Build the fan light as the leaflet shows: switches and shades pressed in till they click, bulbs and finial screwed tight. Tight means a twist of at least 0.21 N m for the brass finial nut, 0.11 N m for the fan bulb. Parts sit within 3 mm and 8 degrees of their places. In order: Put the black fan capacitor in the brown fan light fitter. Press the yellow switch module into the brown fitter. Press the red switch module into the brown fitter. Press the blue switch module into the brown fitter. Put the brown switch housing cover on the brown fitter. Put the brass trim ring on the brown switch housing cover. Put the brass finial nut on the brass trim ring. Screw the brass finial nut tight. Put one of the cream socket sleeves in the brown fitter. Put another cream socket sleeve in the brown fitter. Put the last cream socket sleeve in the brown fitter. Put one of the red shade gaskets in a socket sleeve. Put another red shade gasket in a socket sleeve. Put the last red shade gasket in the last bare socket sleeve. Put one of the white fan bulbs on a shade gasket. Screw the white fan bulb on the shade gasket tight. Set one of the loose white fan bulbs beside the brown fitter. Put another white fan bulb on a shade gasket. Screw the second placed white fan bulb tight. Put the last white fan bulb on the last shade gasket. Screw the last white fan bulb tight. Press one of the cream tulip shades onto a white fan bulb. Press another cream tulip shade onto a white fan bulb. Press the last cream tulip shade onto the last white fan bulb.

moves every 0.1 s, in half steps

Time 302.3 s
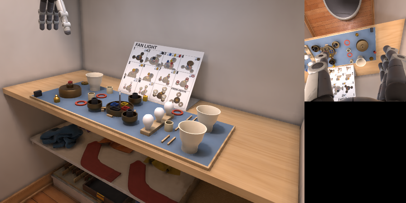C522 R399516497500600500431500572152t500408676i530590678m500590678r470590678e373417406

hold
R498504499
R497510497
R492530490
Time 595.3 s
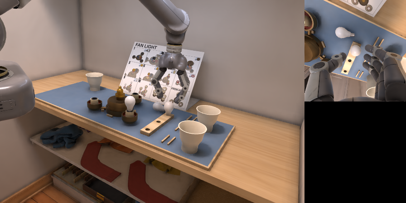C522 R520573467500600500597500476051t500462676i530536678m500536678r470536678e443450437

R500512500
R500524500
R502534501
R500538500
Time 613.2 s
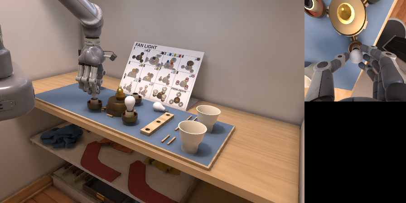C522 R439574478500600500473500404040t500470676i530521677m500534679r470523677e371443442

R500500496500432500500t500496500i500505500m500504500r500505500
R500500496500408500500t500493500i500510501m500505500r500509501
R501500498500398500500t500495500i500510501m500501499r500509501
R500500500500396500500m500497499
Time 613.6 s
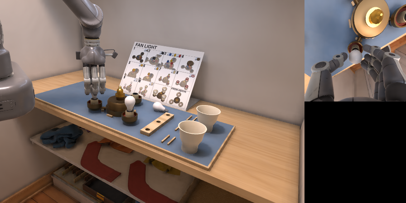C522 R439574478500600500542500409050t500464676i530531678m500537679r470531678e380436438

R500498500500394500500
R501498498500394500500
R501500498500396500500
R498500499500396500500r500501500e538484484
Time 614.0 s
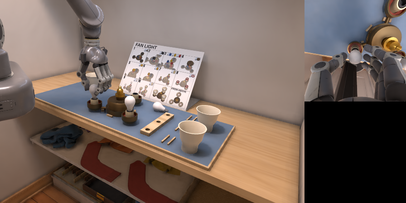C522 R439574478500600500591500460047t500464676i530533678m500535678r470533678e391431433

R498498499499396502500i500501500
R500500500499396502500
R503500499500396500500
R501500498500396500500
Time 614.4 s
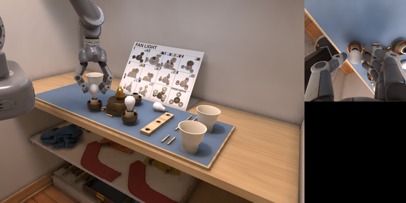C522 R439574478500600500588500548047t500464676i530534678m500535678r470534678e399428430

R498498499500398500500
R500500500500396500500
R502500501499396502500e529496489
R503500499499396502500
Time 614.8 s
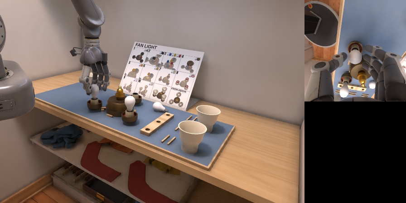C522 R439574478500600500525500597047t500464676i530534678m500535678r470534678e407427426

R500500500500396500500
R501500498500396500500
R500498500500396500500
R500498500500396500500
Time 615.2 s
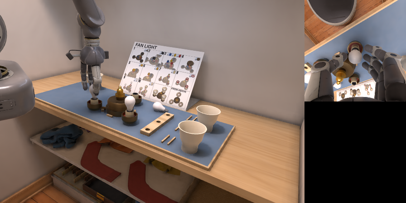C522 R439574478500600500447500585047t500464676i530534678m500535678r470534678e414426423

R500500500499396502500
R502500501499404502500e523502493
R502500501500442500500
R498500499500480500500
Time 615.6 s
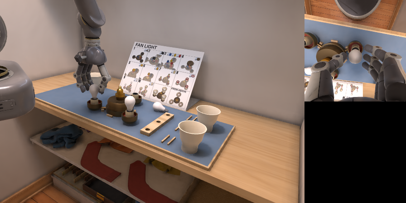C522 R440574478500600500410500543047t500464676i530534678m500535678r470534678e418426422

hold
hold
Rt500504500i500496500m500496500r500496500
Rt500505500i500490500m500490500r500490500
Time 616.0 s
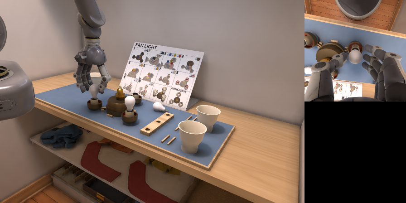C522 R440574478500600500409500542046t500464676i530533678m500534678r470533678e418426421

R500500500t500505500m500495500r500495500
Rt500505500i500496500m500495500r500495500
Rt500502499i500501500m500498499r500501500
Rt500505499i500501500m500496499r500498500
Rt500509497i500498499m500494498r500497499
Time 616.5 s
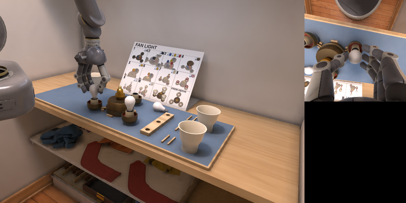C522 R440574478500600500409500542038t500468676i530527678m500530678r470527678e418426421

Ri500497499r500496499
R500500500500504500500t500510497i500496499m500492498r500496499
R500500500500528500500
R501500498500556500500
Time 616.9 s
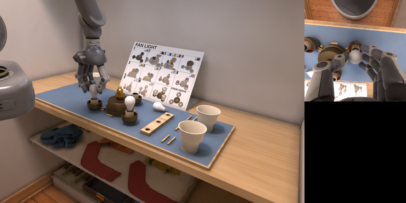C522 R440574477500600500417500556037t500470675i530523677m500530678r470523677e418426422

R499500497500582500500m500491498
R499500497500604500500i500499500
R499500497500612500500t500508498
R498500499500614500500
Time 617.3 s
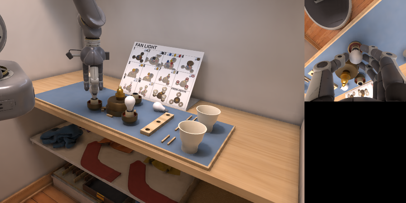C522 R440574477499600500482500598037t500471675i530522677m500530678r470522677e413426424

R496500498498614499500
R496500498498614499500e457504518
R497500501500614500500
R497500501500612500500
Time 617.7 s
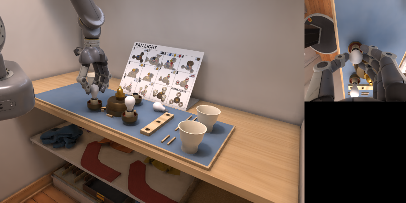C522 R439574477500600500556500583037t500471675i530522677m500531678r470522677e405427427

R497500501500612500500
R497500503500614500500
R498500504498614499500
R498500504498612499500m500488498r500499500e452516524
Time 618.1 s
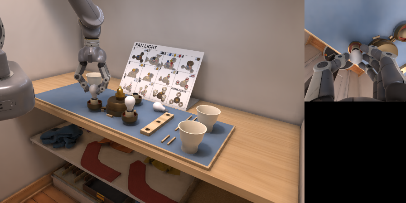C522 R439574478500600500600500498037t500471675i530522677m500531678r470522677e396429431

R499500502500612500500
R501500503500614500500
R501502503500614500500
R501502503501614498500
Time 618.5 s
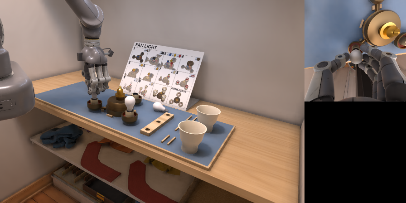C522 R439574478500600500562500421036t500472675i530522677m500531679r470521677e386433436

R502502501500612500500e444532525
R502502501500612500500
R502502501500612500500
R502502501500606500500
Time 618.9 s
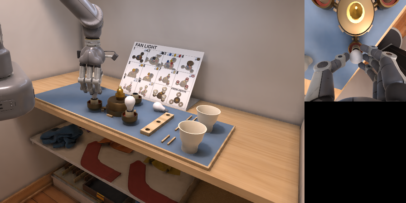C522 R440574478500600500489500401036t500472675i530522677m500531679r470521677e374441441

R502500501500564500500
R500500500500520500500
R500502500500502500500
Ri500499500m500486496r500499500
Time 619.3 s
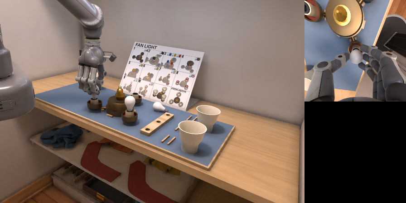C522 R440574478500600500461500408036t500472675i530522677m500532679r470521677e370444443

Rt500505499m500490497
R500500500500498500500t500502500m500497500r500499500
R500500500500492500500t500499500i500501500m500501500r500501500
R498502499500478500500t500498500i500503500m500502500r500503500
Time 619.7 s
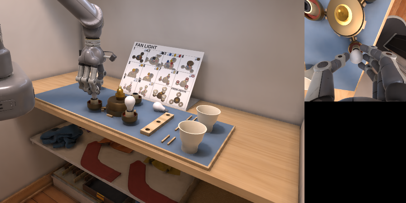C522 R440574478500600500463500407038t500471675i530521677m500533679r470521677e370444443

R498502499500462500500t500496500i500505500m500503500r500505500
R500500496500434500500t500496500i500506500m500504500r500506500
R500500496500406500500t500494500i500509501m500503499r500509501
R501498498500396500500t500496500i500508501m500500499r500508501
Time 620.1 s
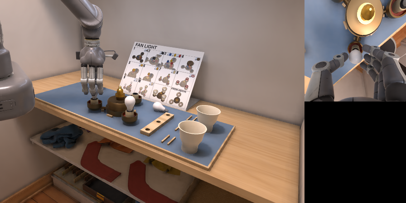C522 R439574478500600500513500401046t500467676i530528677m500536679r470527677e377438440

R500498500500396500500t500497500m500498499r500506501
R500500500500396500500
R501500498500396500500r500502500
R501498498500396500500
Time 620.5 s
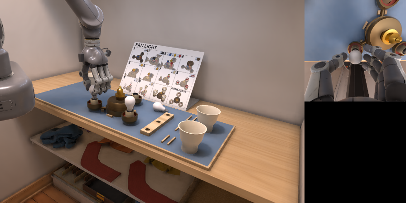C522 R439574478500600500587500450047t500464676i530533678m500535678r470533678e388432435

R498498499500396500500i500501500r500501500
R498500499499396502500
R500500500499396502500e534490487
R502500501500396500500
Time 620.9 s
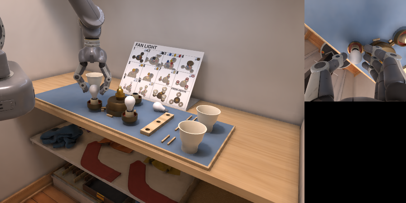C522 R439574478500600500596500529047t500464676i530534678m500535678r470534678e397429431

R501500498500396500500
R501498498500398500500
R501500498500396500500
R500500500499396502500
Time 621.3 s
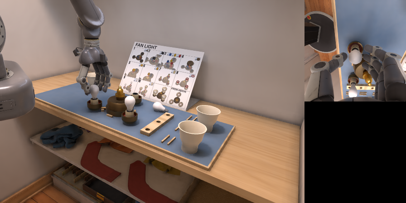C522 R439574478501600500553500585047t500464676i530534678m500535678r470534678e405427427

R500500500499396502500
R502500501500396500500
R501500498500396500500
R500500500500396500500e525498489
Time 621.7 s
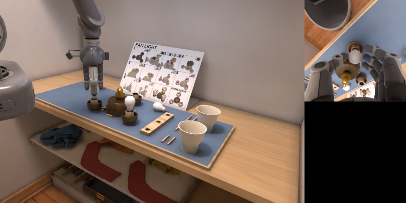C522 R439574478500600500465500594047t500464676i530534678m500535678r470534678e413426424

R500500500500396500500
R500500500500396500500
R502500501500404500500
R502498501500442500500
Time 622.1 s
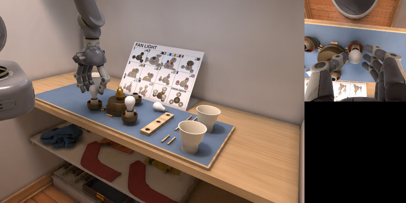C522 R440574478500600500411500546047t500464676i530534678m500535678r470534678e418426422

R500500500499482502500
R498500499
hold
Rt500504500i500497500m500496500r500496500
Rt500510500i500489500m500489500r500490500
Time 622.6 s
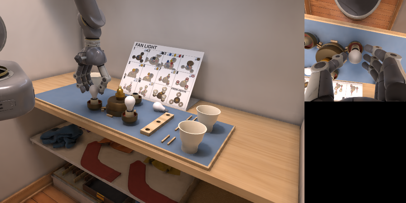C522 R440574478500600500410500543047t500464676i530534678m500535678r470534678e419426421

Rt500503500i500499500m500498500r500499500
Ri500499500m500498500r500498500
Rt500501499i500499500r500499500
Rt500507499i500496500m500495499r500496500
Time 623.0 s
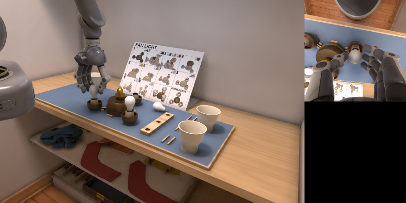C522 R440574478500600500410500543040t500468676i530529678m500531678r470529678e419426421

Rt500513497i500493499m500492498r500494499
Rt500516495i500493498m500491497r500493498
R500500500500504500500t500514496m500490498
R498500499500526500500t500514496i500496499m500488497r500496499
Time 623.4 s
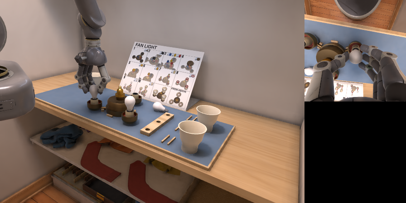C522 R440574477500600500410500544036t500471675i530522676m500531678r470522676e420426421

R498500499500554500500
R498500499500580500500m500487497
R498500499500598500500e466498513
R498500499500604500500
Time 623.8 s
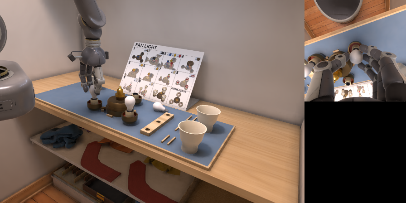C522 R440574477499600500449500586036t500472675i530520676m500531679r470520676e415426423

R496500500500604500500
R497500501498604499500
R497500501498604499500
R497500503501604498500
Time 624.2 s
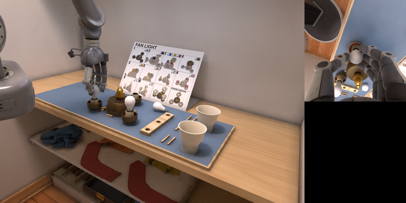C522 R439574477500600500517500599036t500472675i530520676m500531679r470519676e408427426

R497500501500604500500
R497500503500604500500
R498500504500604500500i500499500m500485496r500499500e459508518
R498500504500604500500
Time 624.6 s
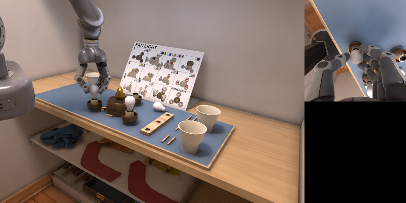C522 R439574477500600500583500555036t500472675i530520676m500532679r470519676e400428429

R498500504500604500500
R501498503500604500500
R501500503500604500500
R501500503500604500500
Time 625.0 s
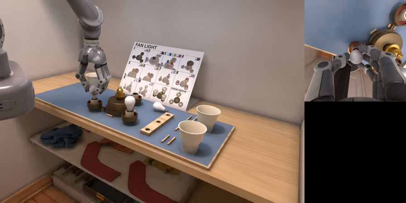C522 R439575478500600500595500467036t500473675i530519676m500532679r470519676e392431433

R501500503500600500500
R501500503500584500500e459520518
R502498501500568500500
R502500501500560500500
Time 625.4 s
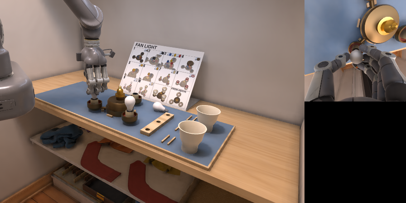C522 R439575478500600500559500420036t500473675i530519676m500532679r470519676e383435437

R503500499500560500500
R499500497500560500500
R501500498500560500500m500483496r500499500
R503502499500562500500
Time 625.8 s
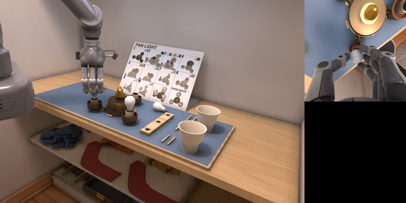C522 R439574478500600500517500401036t500473675i530519676m500532679r470519676e377438440

R504502500498562499500
R501500498498560499500
R501500498500556500500
R503502497500534500500
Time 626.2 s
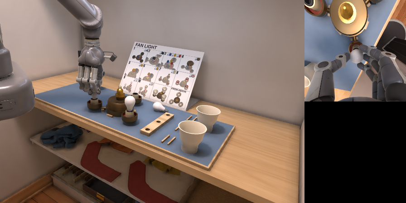C522 R439574479500600500471500404036t500474675i530519676m500532679r470518676e371443443

R501502498500512500500
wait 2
Rt500508498m500486497
Rt500503499m500495499
Rt500499500i500501500m500501500r500501500
Rt500498500i500502500m500502500r500502500
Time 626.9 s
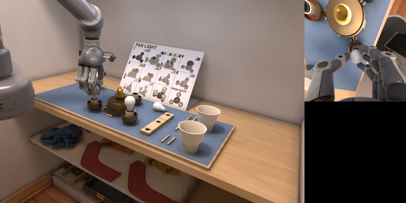C522 R440574479500600501462501408038t500472675i530519676m500534679r470518676e370444443

Rt500497500i500504500m500503500r500504500
R501500498t500496500i500505500m500504500r500505500
Rt500491500i500512501m500505499r500513501
Rt500491501i500512502m500501499r500513502
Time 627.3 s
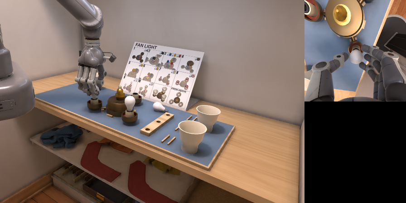C522 R440575478500600500461500408049t500466675i530527676m500538679r470527676e370444443

Rt500494501i500510502m500498499
Rr500506501
hold
hold
R500494500t500499500i500502500m500501500r500502500
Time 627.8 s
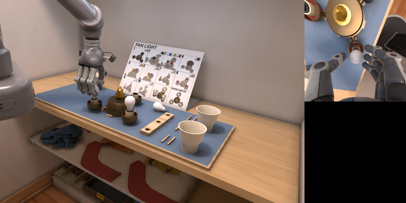C522 R440575478500600500461500408051t500462676i530534678m500536678r470535678e370444443

R502482501
R508460502498500499500
R522442501495498497500
R552436506491496491500
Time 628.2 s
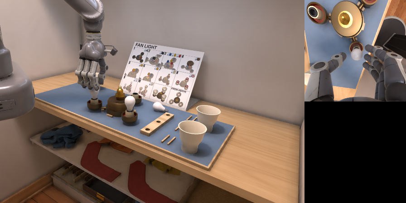C522 R442566478501600499462499408052t500462676i530536678m500537678r470536678e370441440

R587442512486496487500
R621464514480494482500
R643488515475492478500
R651516517476492476500
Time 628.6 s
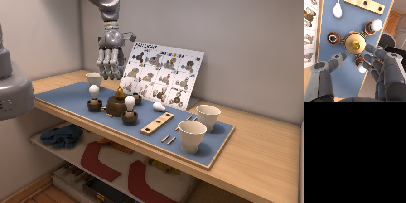C522 R467558481515598485466491407052t500461676i530536678m500537678r470536678e377449450

R651540517477490474500
R645562514479488473500
R632576515482488476500
R599572510487492481500
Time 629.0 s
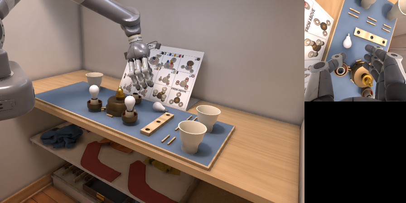C522 R499569485533590471470481406052t500461676i530536678m500537678r470536678e392473466

R566560506493494486500
R531540503497496492500
R511522501
hold
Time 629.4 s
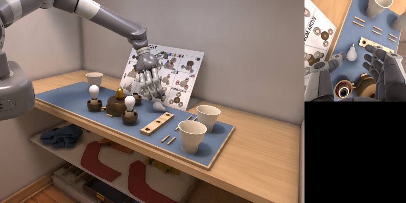C522 R508579486539586468471478407052t500461676i530536678m500537678r470536678e397483470

hold
hold
hold
R500500500502494501500
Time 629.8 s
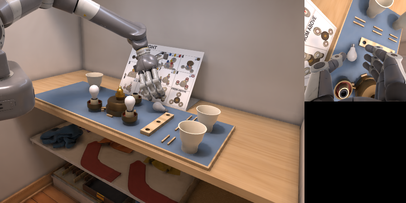C522 R508579486539586468471479407052t500461676i530536678m500537678r470536678e397483470

R499500497503486503500
R499498497501468512500
R502498496502448521500
R503498495499430526500
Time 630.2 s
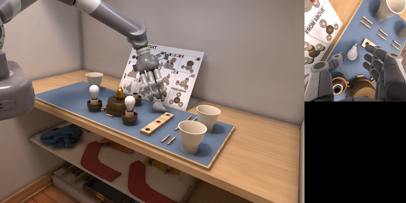C522 R508579486538590479497478402052t500461676i530536678m500537678r470536678e400473466

R501498494496418529500
R502498496490414531500
R503498499487414529500
R502498501481412527500
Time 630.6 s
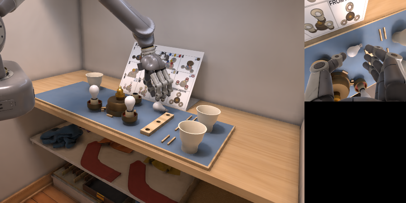C522 R508579485526596493561478424052t500461676i530536678m500537678r470536678e417456455

R500498500477412522500
R500498500472414518500
R500500500470414513500
R500502500469412505500
